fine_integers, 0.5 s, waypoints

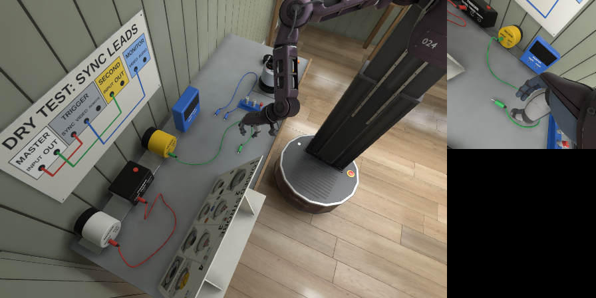R 471 -356 888, 8 6 -100, 17 -98 -5, 23, tips 12 21 104, 20 57 105, 6 58 105, -8 34 56, -18 33 50. Base. Camera 950 -177 1644, -42 -25 -87, -58 81 5
47072,-35591,88761,-30750,-2663,-1269,2329,1240,2146,10429,1951,5704,10546,557,5766,10503,-802,3363,5569,-1784,3276,4984,0,0,0

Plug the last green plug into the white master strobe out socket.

45868,-37754,86588,-31104,-4083,-517,2302,1233,2103,10429,1952,5723,10534,558,5685,10477,-807,3409,5501,-1769,3277,4993,-9,-7,1
